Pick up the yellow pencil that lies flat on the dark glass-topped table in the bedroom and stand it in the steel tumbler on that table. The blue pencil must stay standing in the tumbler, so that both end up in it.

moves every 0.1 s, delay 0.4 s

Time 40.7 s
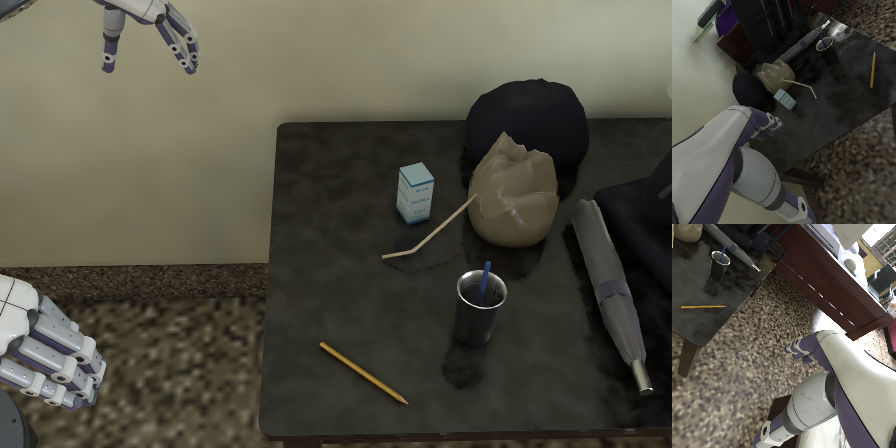C545 R434618326500600500600500502096t515488623i521606624m504606625r487607622l472604602e364614271 L431627459500600500400500498096t515512623i521394624m504394625r487393622l472396602e361622512

hold
B502500505
B508500518
B516500534
B523500549
B528499561
B530497567
B529496565
B526495561
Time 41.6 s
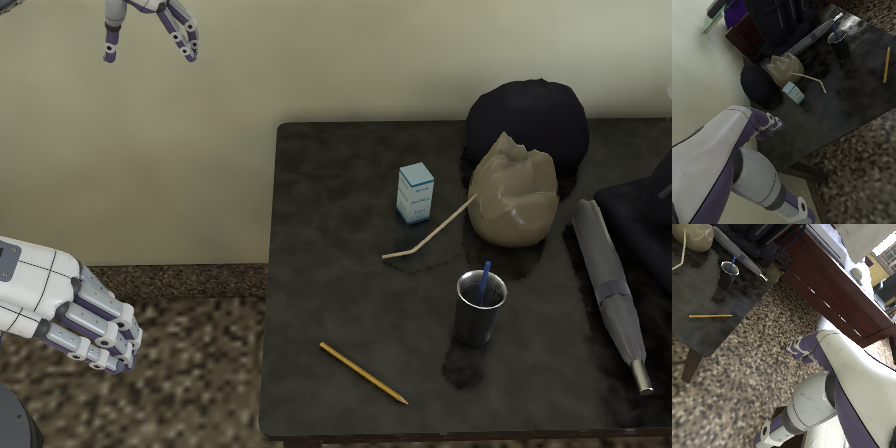C545 R445618339500600500599500511096t515488623i521606624m504606625r487607622l472604602e381614279 L430627471500600500401500489096t515512623i521394624m504394625r487393622l472396602e355622518

B521495552
B516496539
B509497522
hold
hold
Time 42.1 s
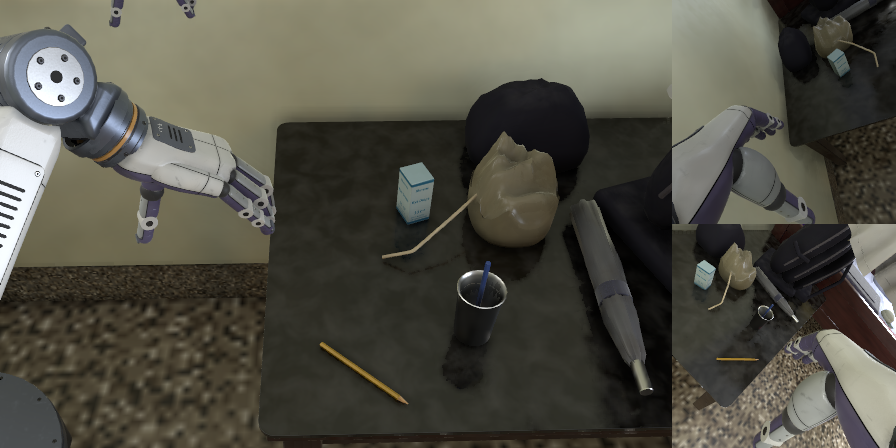C545 R469618378500600500593500536096t515488623i521606624m504606625r487607622l472604602e419614302 L422627503500600500406500465096t515512623i521394624m504394625r487393622l472396602e339622529

hold
hold
hold
hold
hold
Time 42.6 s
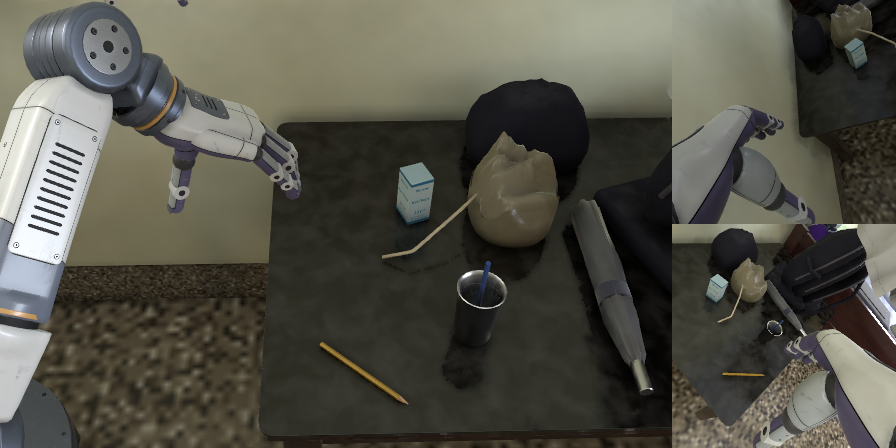C545 R470618382500600500593500538096t515488623i521606624m504606625r487607622l472604602e425614306 L421627505500600500407500462096t515512623i521394624m504394625r487393622l472396602e336622530

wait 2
Ri499500500m500495500r500499500
Ri497500500m500471496r500482501l500495503
Ri495500500m501447477r501452490l503467506
Ri495500500m502448460r502438461l507440489
Rm502469456r502456449l507443460
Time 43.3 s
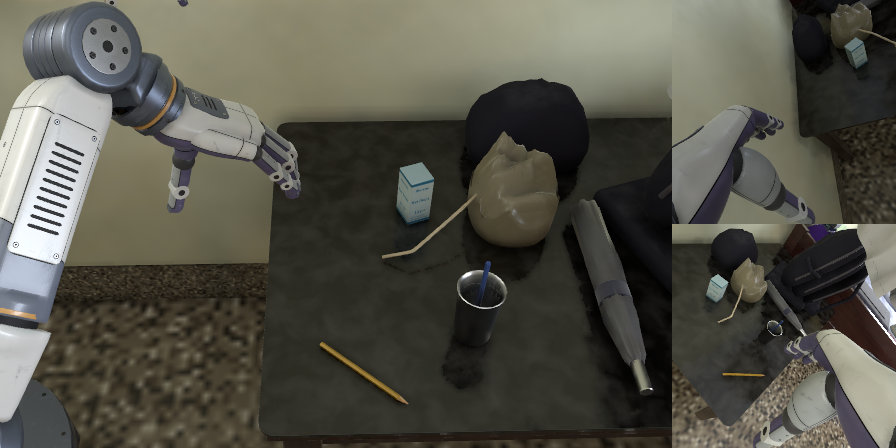C545 R470618382500600500593500538096t515488623i521606624m504603625r487606622l472604602e425614306 L421627505500600500407500462096t515512623i521394624m504394625r487393622l472396602e336622530

Rm501489472l502471455
Rr501498481l500495470
Rm500499496l500501489
Rr500500495l501500496
Rr500500498l501500498
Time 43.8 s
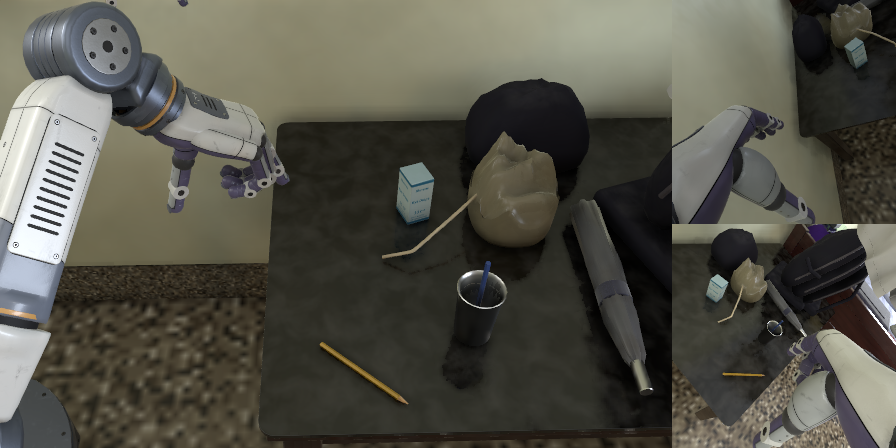C545 R470618382500600500593500538072t515488623i515605624m506544578r490540574l478538571e425614306 L421627505500600500407500462096t515512623i521394624m504394625r487393622l472396602e336622530

hold
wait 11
R506510503499499499500t500506502i500488502
R512522506498497499500t500512501i500483498
R517535509497495498500i500485496
R520542510497494498500t500511499i500487486
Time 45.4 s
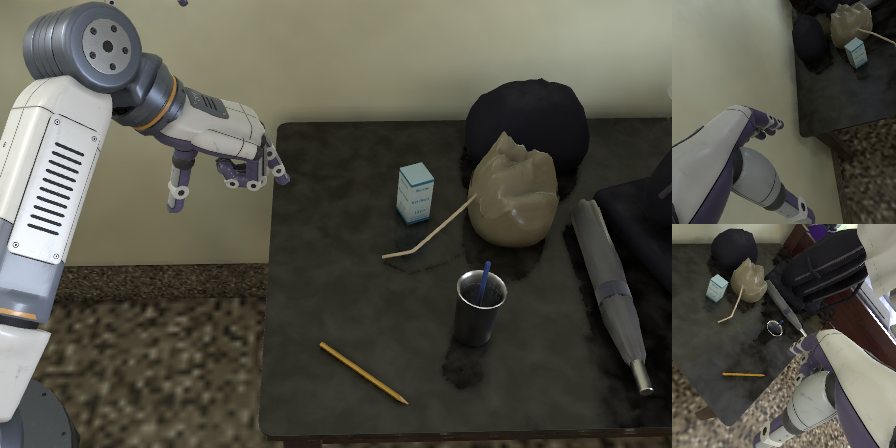C545 R470618382500600500593500538072t515488623i515605624m506543574r490540566l479539560e425614306 L421627505500600500407500462096t515512623i521394624m504394625r487393622l472396602e336622530

R520546510496493497500t500509495i501488485
R520546510496492496500t500511488i501489488
R519547510496492496500t500511484i501490496
R518548509495492496500t500510487i501490499
R517549509495491496500t501512493i501495500
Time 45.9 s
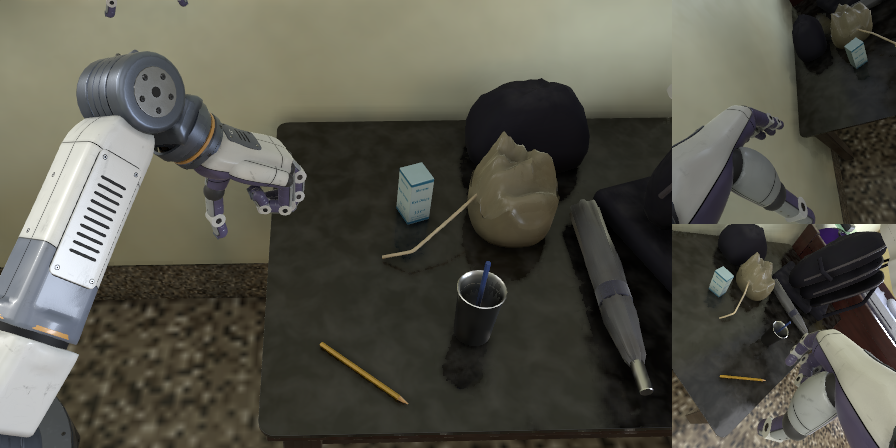C545 R480638387504600494588499547039t515506622i516578610m506543574r490540566l479539560e427621307 L421627505500600500407500462096t515512623i521394624m504394625r487393622l472396602e336622530

R516549509495490496500t502511498i501495500
R515549508495490495500i500499500
R515549507495491495500t500501499i501494498m500500499r500500498l500500499
R514549507495491496500i500498500m500501500r500500499l501500500
R513550507495491496500t500501499
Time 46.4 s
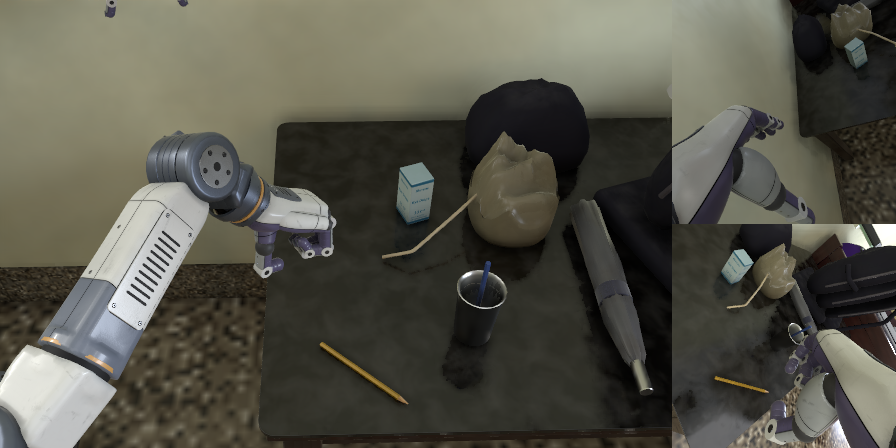C545 R489661391511598487580499560018t517522607i517568608m506543574r490540566l479539560e429631309 L421627505500600500407500462096t515512623i521394624m504394625r487393622l472396602e336622530

R511551506496492496500t501503500m500500501r500500501
R510551506496493496500t501504500
R509548505497494497500t500505499i501494498m500500499r500500499l500500499
R507544504497494498500t500502500i500500499m500501500r500501500l499500500
R505535502498496498500i500501500m500500501
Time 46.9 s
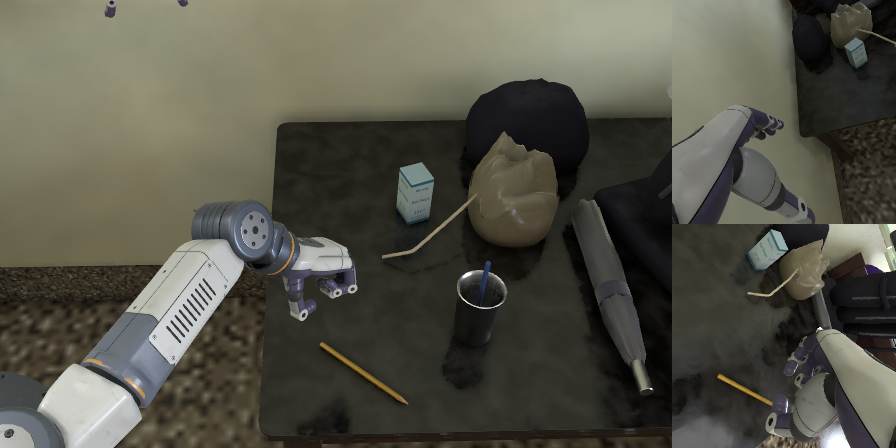C545 R496687394521596481569499572013t517526606i518565608m506544574r490540566l479539560e430641313 L421627505500600500407500462096t515512623i521394624m504394625r487393622l472396602e336622530

R503526501t500499501m500500501r500500501
R501514501l501500500
hold
hold
hold
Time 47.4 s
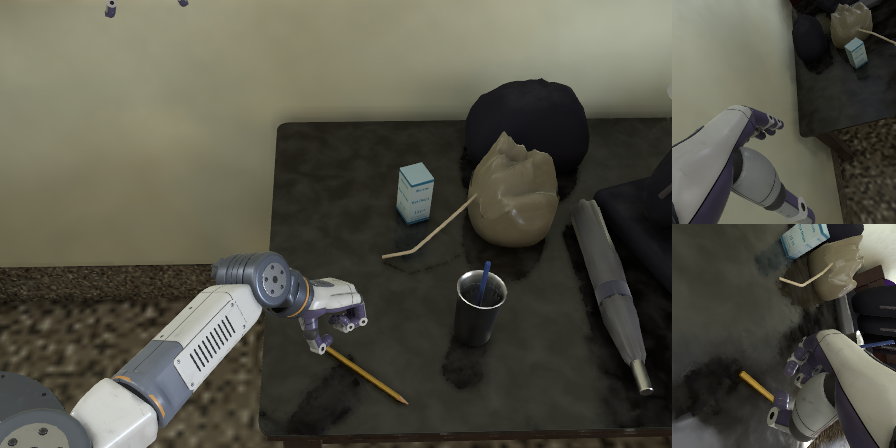C545 R500708396526594478563500577010t518529606i518565608m506544575r490540566l478539560e430649317 L421627505500600500407500462096t515512623i521394624m504394625r487393622l472396602e336622530

hold
R497507501
R493514502
R493517502
R497514501
R499510500
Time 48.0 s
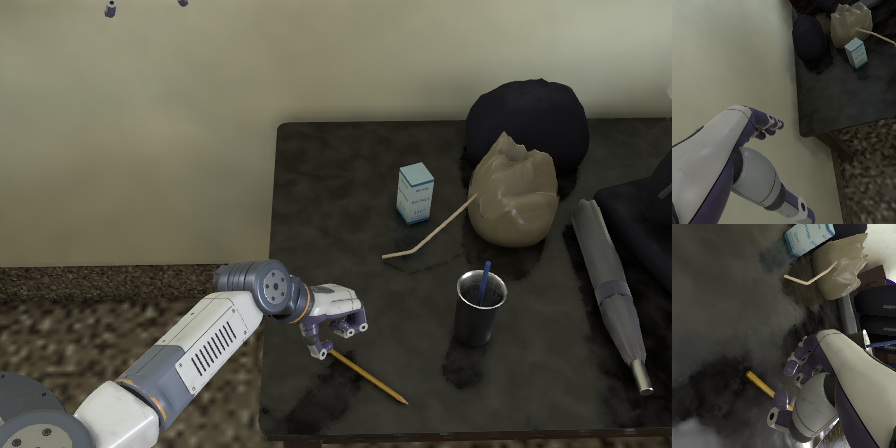C545 R499709396527594478563500577010t517529606i518565608m506544575r490540566l479539560e430650317 L421627505500600500407500462096t515512623i521394624m504394625r487393622l472396602e336622530

R500507500
R500504500
hold
hold
hold
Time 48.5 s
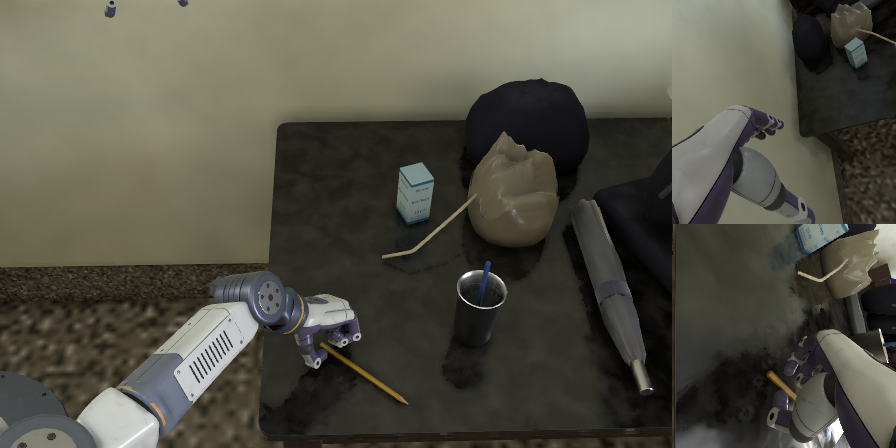C545 R497716396527594478563500577010t517529606i518565608m506544575r490540566l479539560e430653318 L421627505500600500407500462096t515512623i521394624m504394625r487393622l472396602e336622530

R500502500
R500504500
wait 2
R500503500
R500504500
Ri499501501
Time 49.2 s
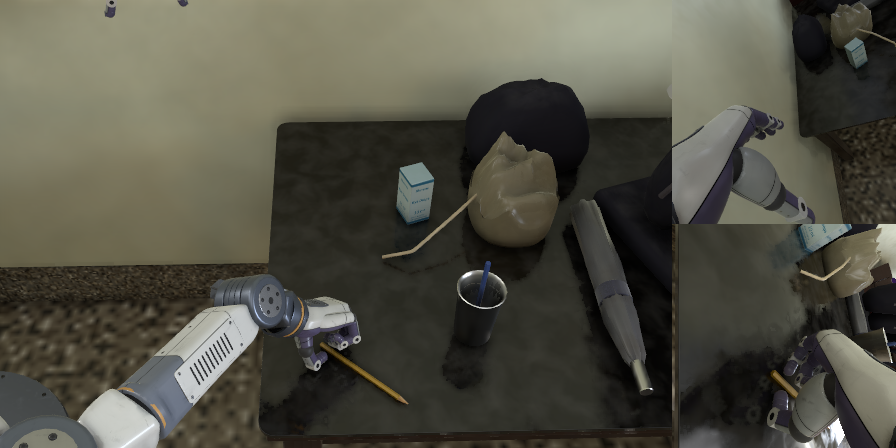C545 R497717397527594478563500577010t517529606i518565607m506544575r490540566l479539560e430654318 L421627505500600500407500462096t515512623i521394624m504394625r487393622l472396602e336622530

R500504500
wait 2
Rt500505500i500496501
hold
Ri500496501
Rt500502500i500495500
hold
Rt500498500i500496501
R499504499t500496500i500496501
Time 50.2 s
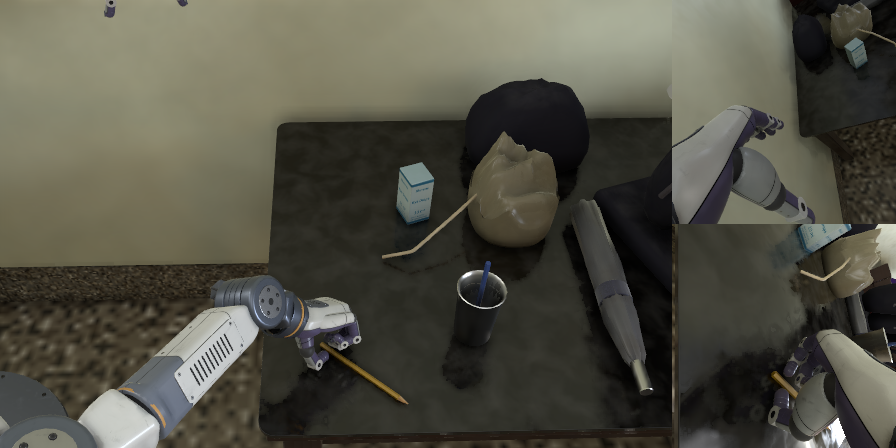C545 R498717397527594479563499577005t517533606i518562607m506544574r490540566l479539560e430654318 L421627505500600500407500462096t515512623i521394624m504394625r487393622l472396602e336622530

Ri500496501
Ri500496500
Ri500496500
Ri500496500
Ri500501501
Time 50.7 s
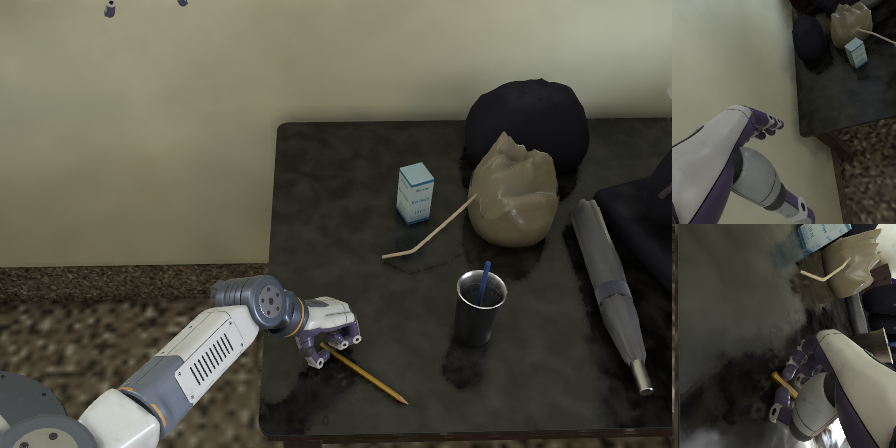C545 R498717397527594479563499577003t517532606i519557607m506544574r490540566l479539560e430654318 L421627505500600500407500462096t515512623i521394624m504394625r487393622l472396602e336622530

Rt501503499i500499499m500500499r500500499l500500499
Rt501506498i501496498m500500497r500500497l500500497
Rt501507498i501495498
Rm500500497r500500497l501500497
R500502499t500505498i501494498m500500497r500500497l501501497
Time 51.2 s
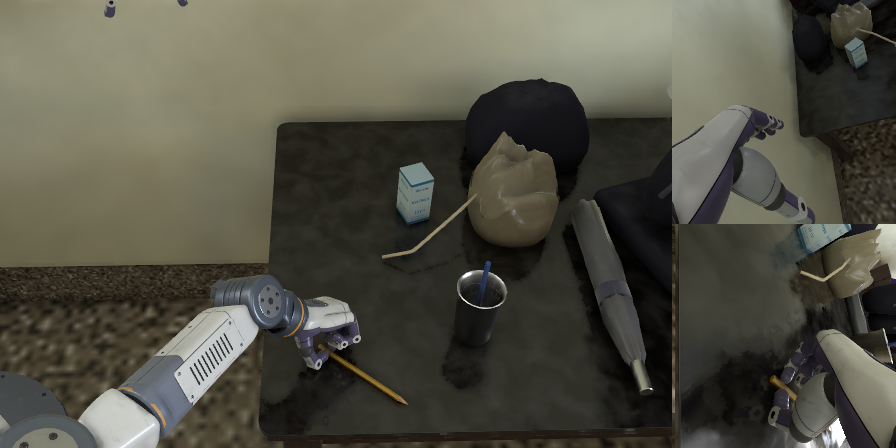C545 R497717397527594479563499577003t517531606i519554607m506544574r490540566l479539559e430654318 L421627505500600500407500462096t515512623i521394624m504394625r487393622l472396602e336622530

R500498499t500505498m500500497r500500497
R500495499i501493497m500500497r500500497l500500498
R500491500t500504498i501494497m500500497r500500497l500500498
R500487500t500502498i500496498m500500497l500500498
R500484500t500501499m500500497r500501498l500501499
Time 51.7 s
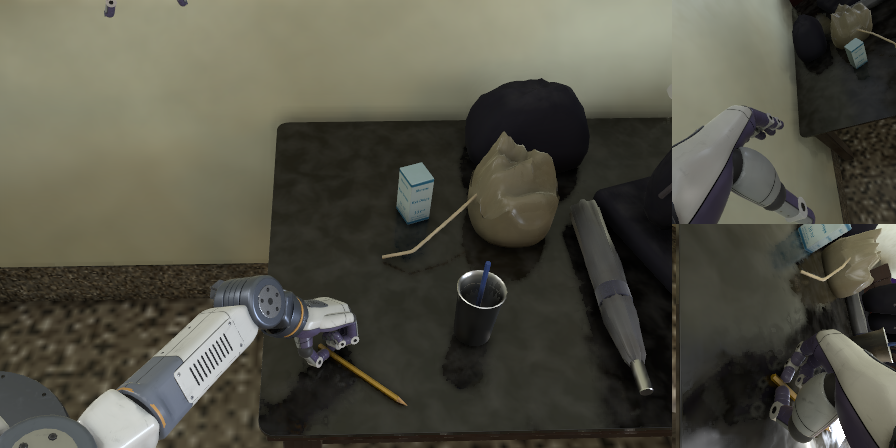C545 R497717397527594479563500577000t518534606i519554607m506544570r490540562l479540555e430654318 L421627505500600500407500462096t515512623i521394624m504394625r487393622l472396602e336622530

R500483500i500497498m500501498
R500483500m500501500r499502500
R500487500
hold
hold
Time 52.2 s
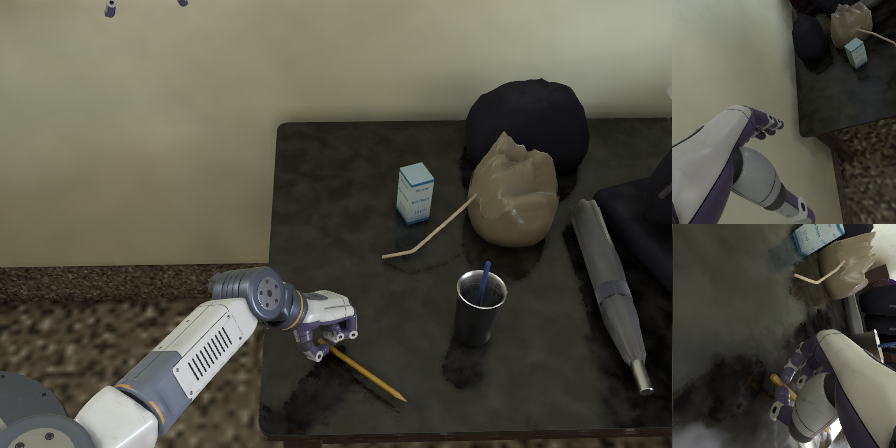C545 R497711397527594478563500577000t518534606i519553608m506544565r490540558l479540552e430651317 L421627505500600500407500462096t515512623i521394624m504394625r487393622l472396602e336622530

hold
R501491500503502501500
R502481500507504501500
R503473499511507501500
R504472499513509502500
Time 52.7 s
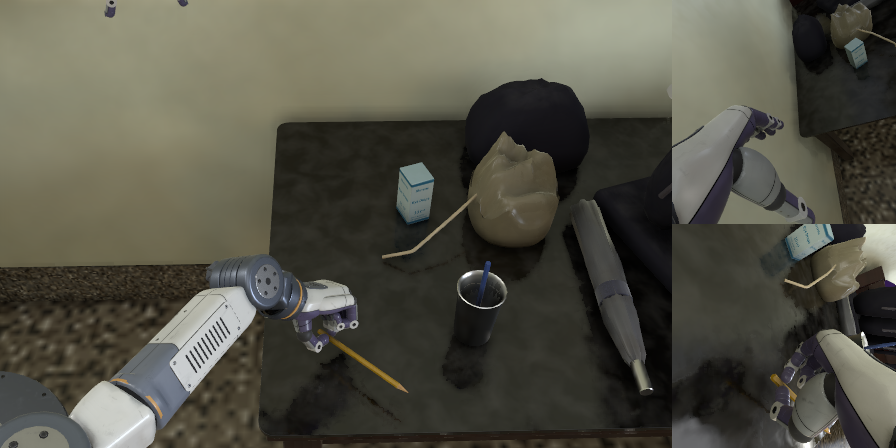C545 R497707397526594478563500577000t518534606i519554608m506545565r490542558l479541553e430650316 L421627505500600500407500462096t515512623i521394624m504394625r487393622l472396602e336622530

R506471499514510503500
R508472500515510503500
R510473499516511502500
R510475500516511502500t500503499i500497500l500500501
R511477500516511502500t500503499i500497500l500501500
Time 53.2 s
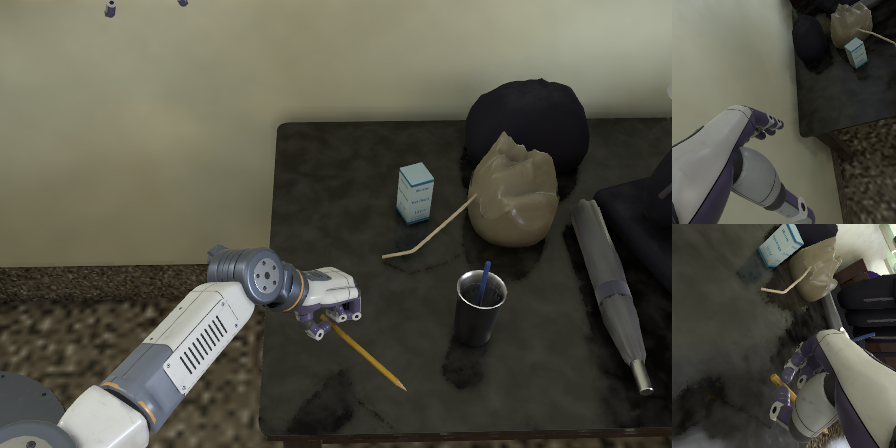C545 R499696397522597491572490569000t518534606i519554608m506545565r490542558l479541553e429647312 L421627505500600500407500462096t515512623i521394624m504394625r487393622l472396602e336622530

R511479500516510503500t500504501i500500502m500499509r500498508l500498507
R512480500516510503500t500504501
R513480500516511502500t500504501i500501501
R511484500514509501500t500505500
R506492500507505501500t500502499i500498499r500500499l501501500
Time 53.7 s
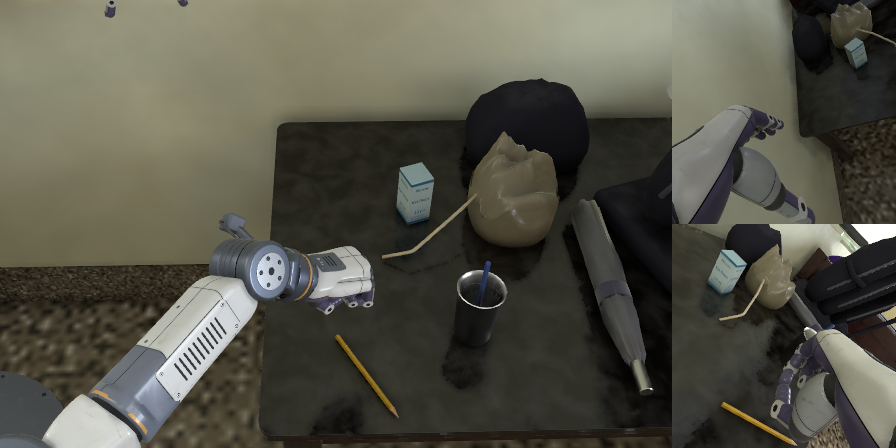C545 R504683398519597515584476549000t518537605i520550607m506545566r490542559l478541553e428646309 L421627505500600500407500462096t515512623i521394624m504394625r487393622l472396602e336622530

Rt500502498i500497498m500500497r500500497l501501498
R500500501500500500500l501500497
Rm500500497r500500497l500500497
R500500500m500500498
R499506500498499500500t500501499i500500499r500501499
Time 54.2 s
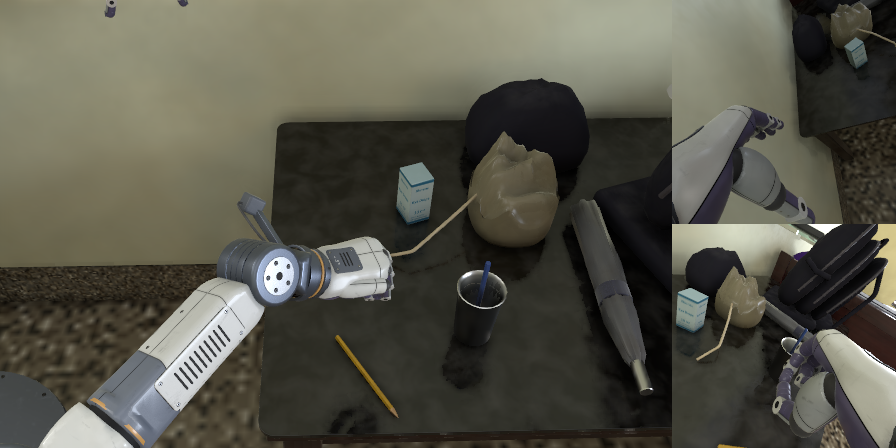C545 R508675398519593533590471531000t517540607i519552608m506544574r490540566l479539559e427647309 L421627505500600500407500462096t515512623i521394624m504394625r487393622l472396602e336622530

R497516500494499501500t500496500i499506500m500500501r500500501l501500501
R495525501489498501500t500491501i498512500m500500502r500500502l500500502
R494530502486496501500t500490500i498513500l501499502
R495531502484495501500t500493500m500500502r500500502l500500502
R495530501483496502500m500500502r500500502
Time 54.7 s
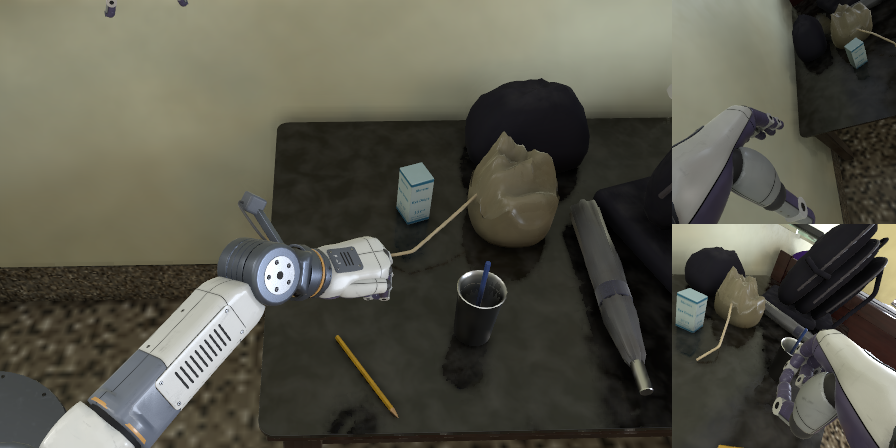C545 R508677398518593531590471532000t517539606i519552607m507544570r490540562l478539556e428647309 L421627505500600500407500462096t515512623i521394624m504394625r487393622l472396602e336622530

R496529501483496501500
R496529501483495501500
R497530501484496501500
R498530501485496501500
R498529501487497501500
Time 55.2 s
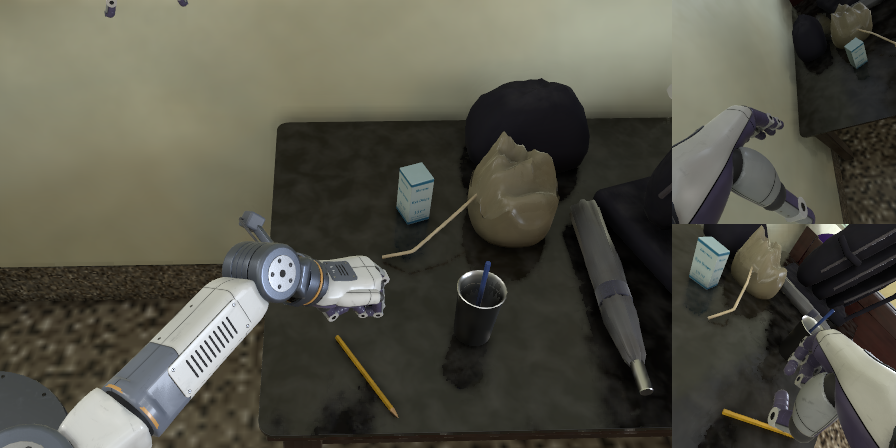C545 R505692398515599507588484544010t517529606i517565607m507544573r490540565l479539559e430649316 L421627505500600500407500462096t515512623i521394624m504394625r487393622l472396602e336622530

R499525501491498501500
R499516500495499500500
R499507500
hold
R500500500
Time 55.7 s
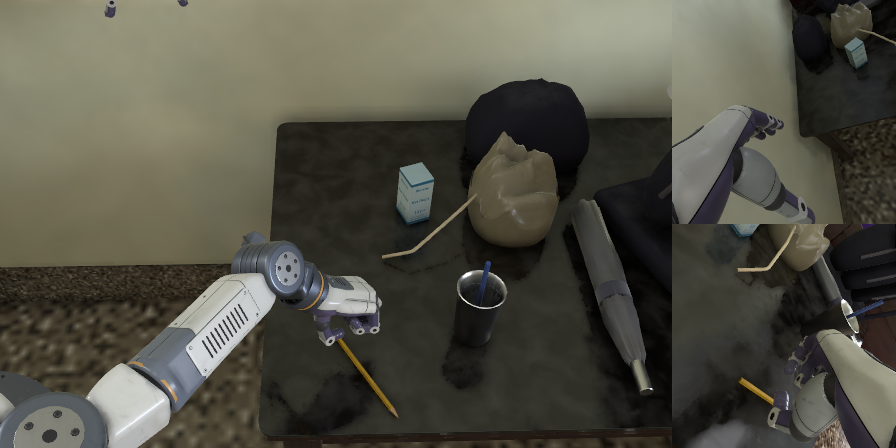C545 R504707398513597482585498553010t517529606i517566607m507544574r490540566l478539559e432651324 L421627505500600500407500462096t515512623i521394624m504394625r487393622l472396602e336622530

hold
R500502500
R499508502
R497515504
R497516504
R499513502
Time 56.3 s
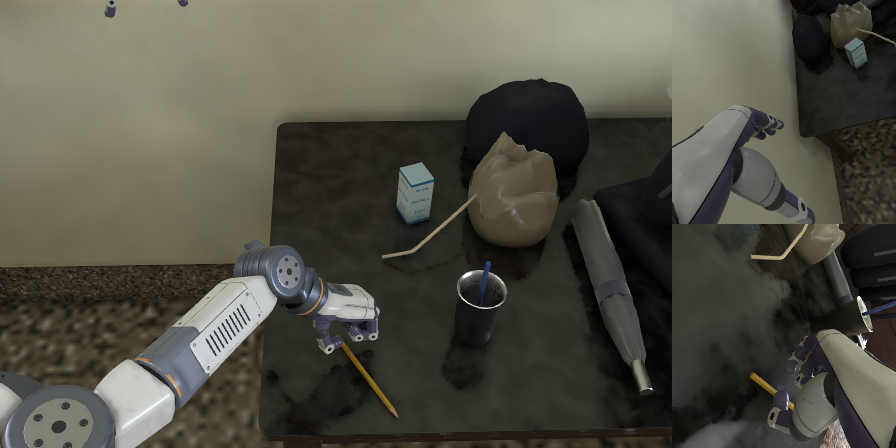C545 R504710398514597479585499553010t517529606i517566607m507544574r490540566l478539559e432652325 L421627505500600500407500462096t515512623i521394624m504394625r487393622l472396602e336622530

R500510501
R500507500
hold
Ri500500501
hold
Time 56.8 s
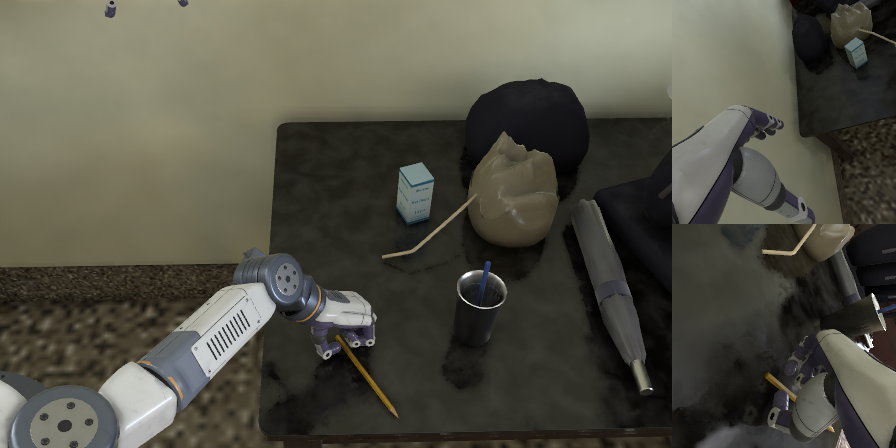C545 R503717399514597479585500553010t517529606i517566607m507544574r490540566l478539559e432655327 L421627505500600500407500462096t515512623i521394624m504394625r487393622l472396602e336622530

Rt501499500
Rt501501500
Rt500505500i500496501
hold
R499503500
Rt500502500i500496500
Ri500496500
Rt500496500i500496501
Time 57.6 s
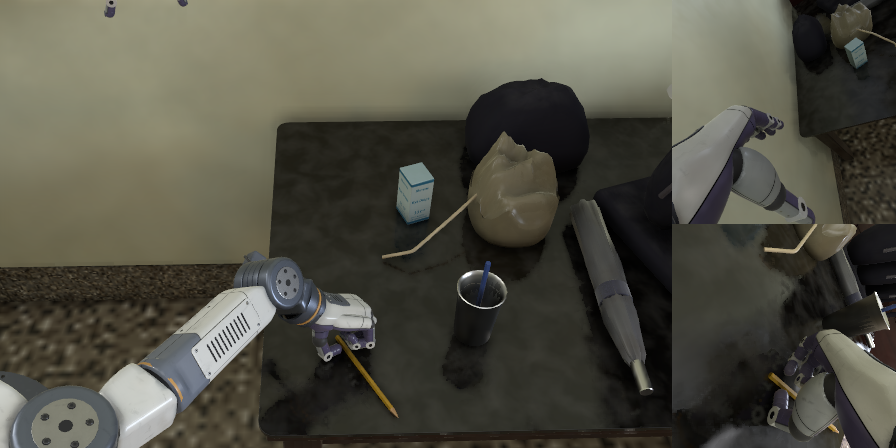C545 R503717399514597480585499553006t517532606i518563607m507544574r490540566l478539559e432655327 L421627505500600500407500462096t515512623i521394624m504394625r487393622l472396602e336622530

Ri500496501
Ri500496501
Ri500496501
Ri500496500
R499503499499500501500i500496500
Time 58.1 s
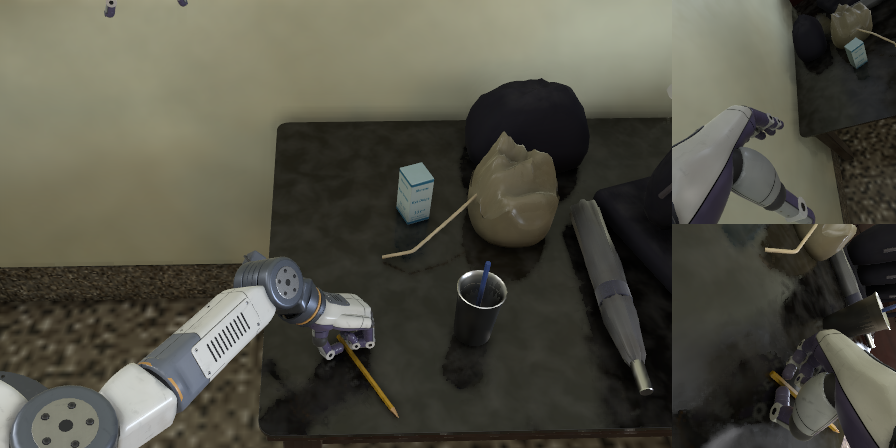C545 R503717399514597480585499553004t517532606i518558607m507544574r490540566l478539559e432655327 L421627505500600500407500462096t515512623i521394624m504394625r487393622l472396602e336622530

Rt500502500i500499500
Rt501505498i501497498m500500498r500501498l500500498
Rt501508497i501495497m500500497r500500497l501500497
R500500499m500500497r500500497
R500496499i501494498m500500497r500500497l501501497
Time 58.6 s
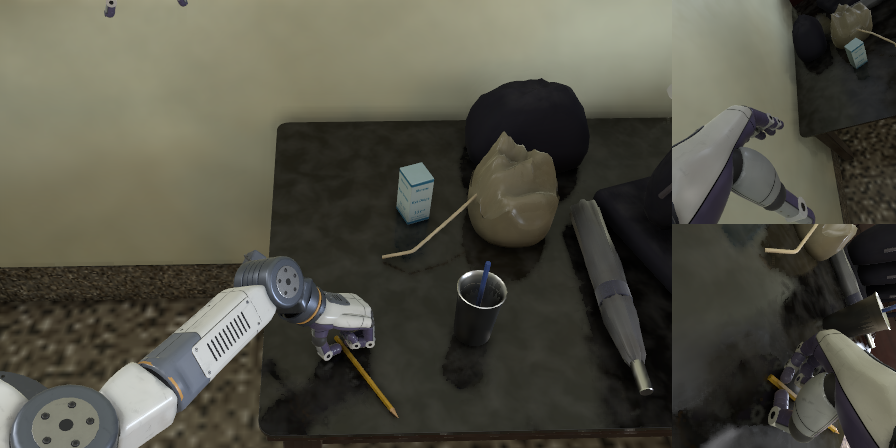C545 R503717399514597479585500553003t517531606i519553607m507544574r490540566l478539559e432655327 L421627505500600500407500462096t515512623i521394624m504394625r487393622l472396602e336622530

R500493499m500500497r500500497
R500490500t500503499i501495498m500500497l500500498
R500487500t500500499i500497498m500500497r500500497l500500498
R500484500m500500497r500501498l500501498
R500483500t500501499
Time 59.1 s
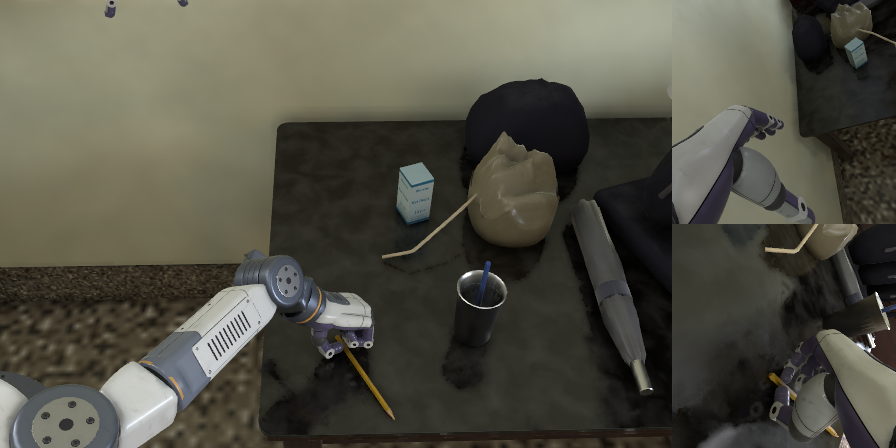C545 R503716399513597479585500553000t518534606i519553608m507544569r490540561l479540555e432654327 L421627505500600500407500462096t515512623i521394624m504394625r487393622l472396602e336622530

R500483500r500502499
R500488500
R500494500
hold
hold
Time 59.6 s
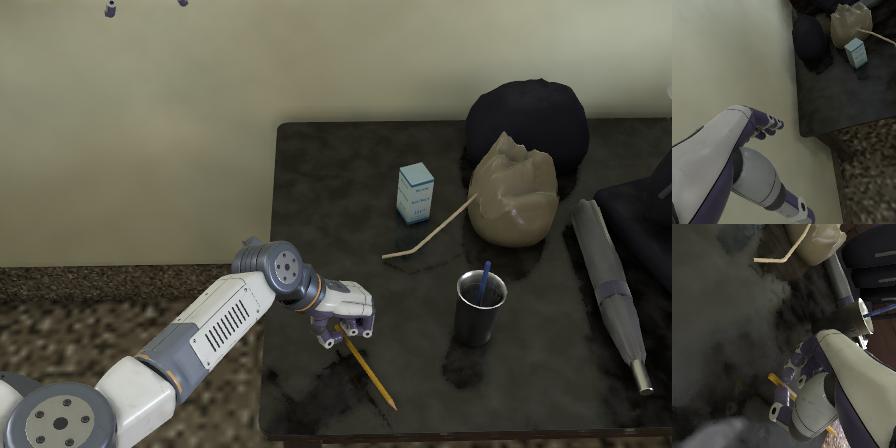C545 R503708399513597479585500553000t518534606i519553607m507544565r490542558l479541553e433651326 L421627505500600500407500462096t515512623i521394624m504394625r487393622l472396602e336622530

R500499500501500500500
R500492500504502499500
R501484499507505498500
R502477499510507498500
R503474499512509498500
R504473499514510497500
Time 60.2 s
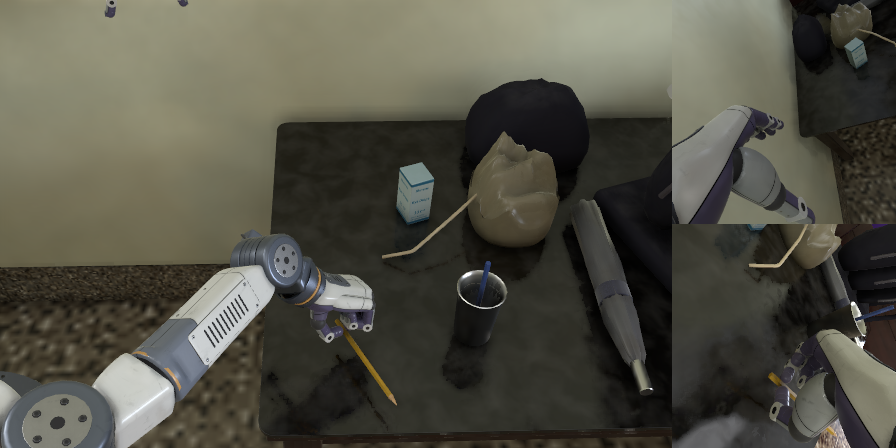C545 R503706399513597481585498552000t518534606i519553607m507544565r490542558l479541553e433650324 L421627505500600500407500462096t515512623i521394624m504394625r487393622l472396602e336622530

R506473500515511496500
R507475499516511497500
R507477500516511497500
R508478499516511497500
R509479500515511496500
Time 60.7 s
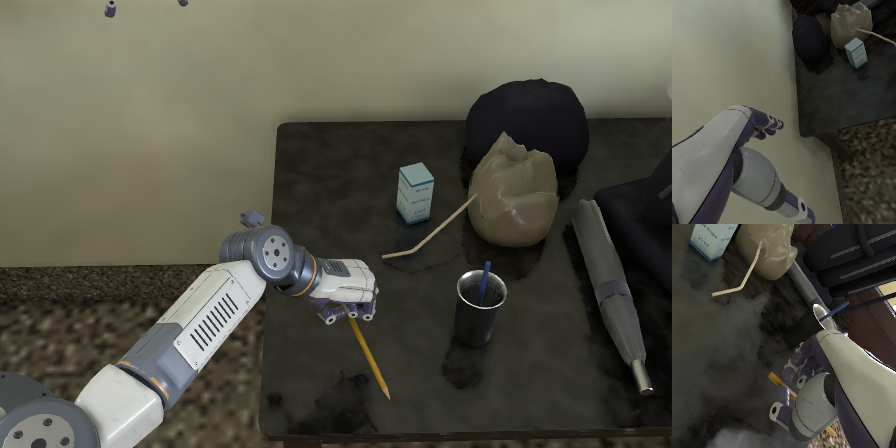C545 R505692399517599501592484536000t518534606i519553607m507544565r490542558l479541553e431648318 L421627505500600500407500462096t515512623i521394624m504394625r487393622l472396602e336622530

R510480500515511496500
R510481500516511496500
R510482500516511496500
R510482500516511496500
R511483501516511497500
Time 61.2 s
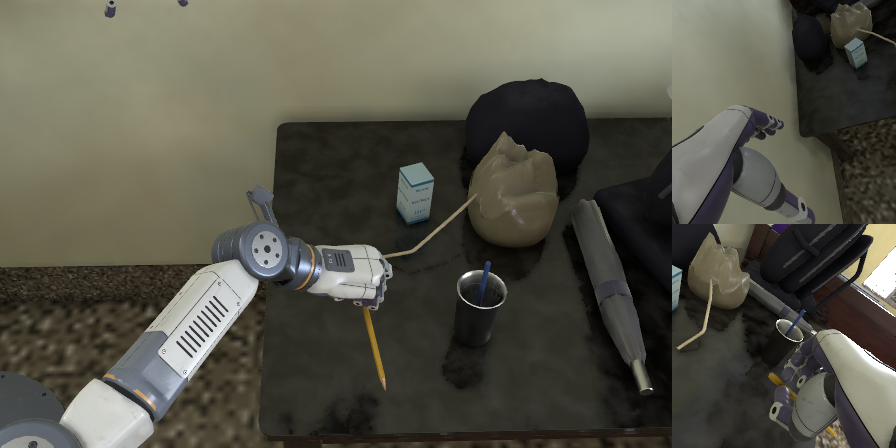C545 R510680400526593526595471508000t518534606i519553607m507544565r490542558l479541553e430650315 L421627505500600500407500462096t515512623i521394624m504394625r487393622l472396602e336622530

R512484501515511497500
R513484501515511496500
R513485501515511496500
R513486501516512496500
R514486501516512497500e502505510
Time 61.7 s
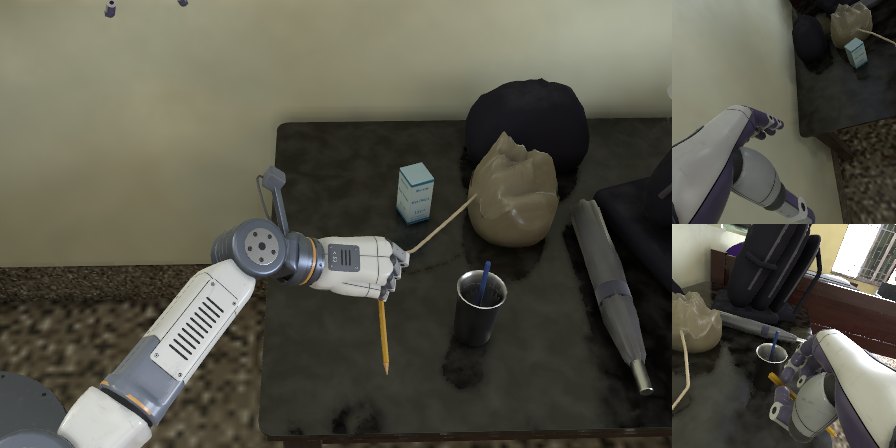C545 R516670401539581545592467480000t518534606i519553607m507544565r490542558l479541553e429652315 L421627505500600500407500462096t515512623i521394624m504394625r487393622l472396602e336622530

R514487503515511497500t499501499i501496498m500500501l500500501e507480506
R516486503515511496500e510457503
R518485501516511496500e510450506
R519487500516511497500e509453513
R520488501516511497500m500501499e508464519
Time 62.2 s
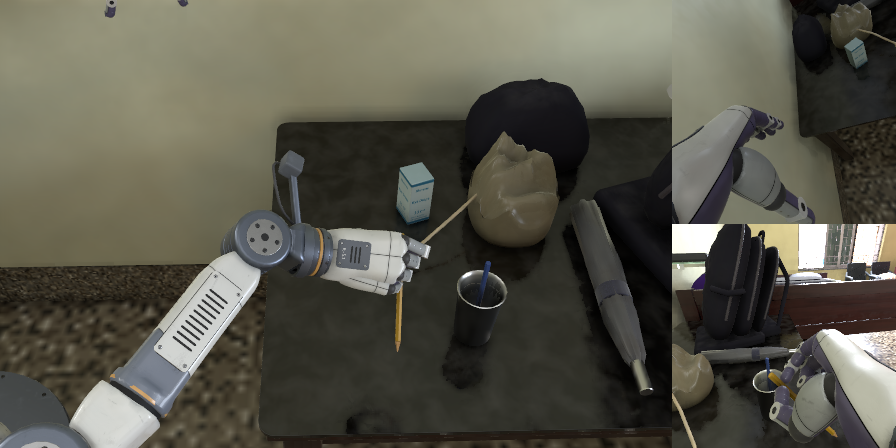C545 R523663403552566555584471455000t518534606i519553607m507544566r490542558l479541553e431652319 L421627505500600500407500462096t515512623i521394624m504394625r487393622l472396602e336622530

R521489502516512497500l500500499e506475524 Le500499500
R523490503516512497500e506483529
R525491503515511496500e505494530
R526494503514510497500e504500531
R524499503512509498500i501495497e503503532
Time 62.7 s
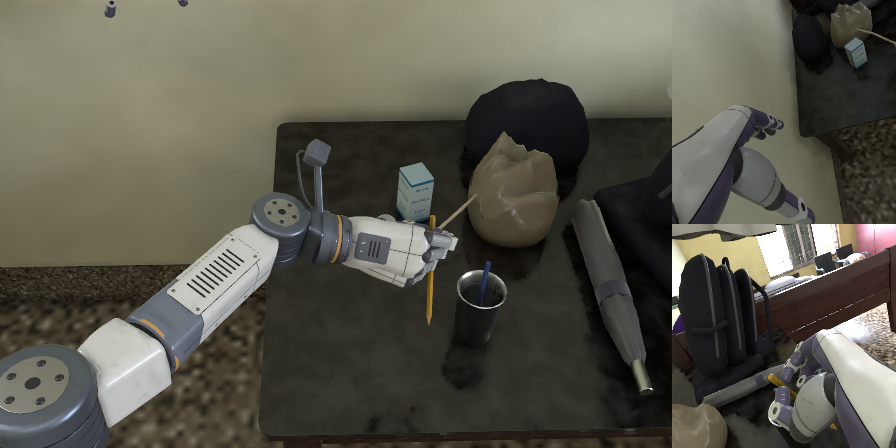C545 R534655403567545559571481432000t517534606i519553608m507545565r490542558l478541553e435632327 L421627505500600500407500462096t515512623i521394624m504394625r487393622l472396602e336622530

R521501503509507498500t500502499m500500499r500500499e502501531
R518502503505504498500t500503498i501494496m500500498l500501499e501501527
R510501501502502499500t500504498r499501498
R503501500i501493495
Rt500503498i501494496l501500499
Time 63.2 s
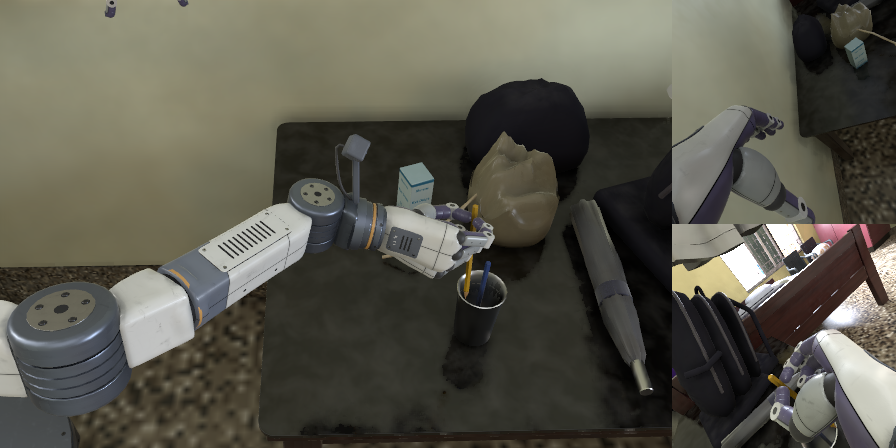C545 R547652405579528555558496419000t517534606i520553607m507545565r490542558l478541553e437631343 L421627505500600500407500462096t515512623i521394624m504394625r487393622l472396602e336623530

Rt500501499i500496497
Rt500500499m500500501r500500501l501499500
R500501500501500501500i500496498r500499501l501499501
R499503501503501503500m500500502r500499502l500499502
R499509501505501504500e500498503
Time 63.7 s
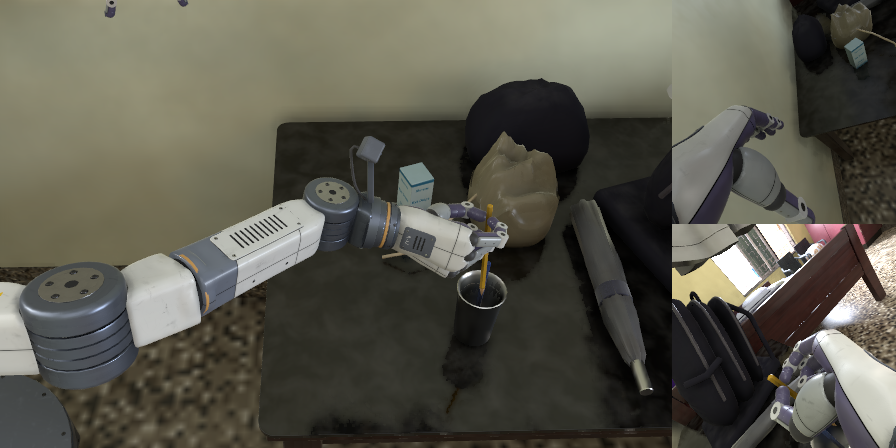C545 R550653405580526554557497418000t517534606i520553607m507545563r489543556l478542551e437631347 L421627505500600500407500462096t515512623i521394624m504394625r487393622l472396602e336622530

R501516500506501504500e499500504
R502526498505501503500e500506506
R501537499e500511509
R501542500e499515512
R501540500e498520511
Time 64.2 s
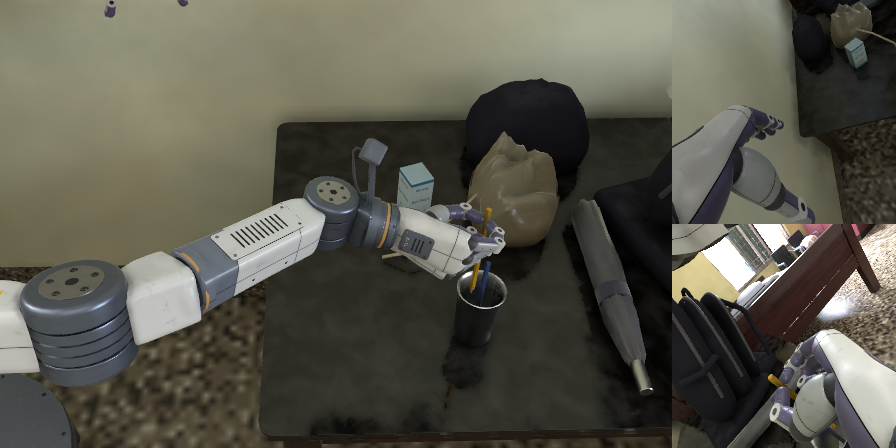C545 R550657405579526555556506417000t517533606i519553607m507545565r490542558l478541553e437631348 L421627505500600500407500462096t515512623i521394624m504394625r487393622l472396602e336622530

R500533501
R500527500
R500521500e497510508
R500514500e499504508
R500507500
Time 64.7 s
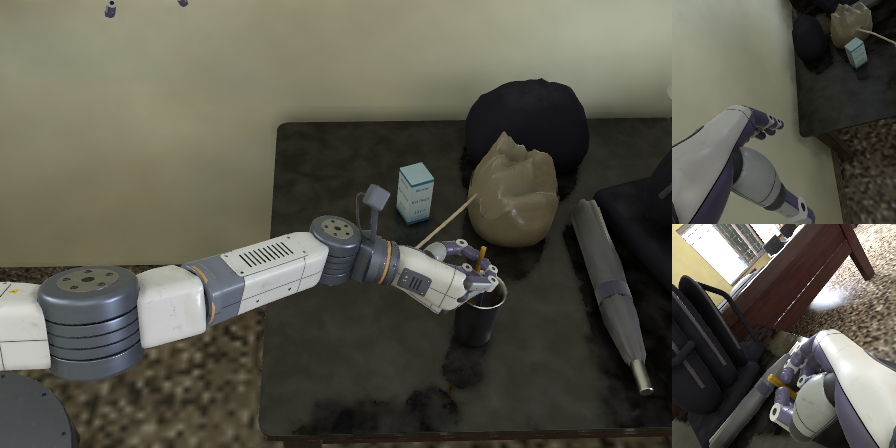C545 R551675405579526555555507417000t517533606i519553607m507545565r490542558l478541553e436639353 L421627505500600500407500462096t515512623i521394624m504394625r487393622l472396602e336622530

hold
hold
hold
Rt500501500i500498498
R500500500t500501500i500499499
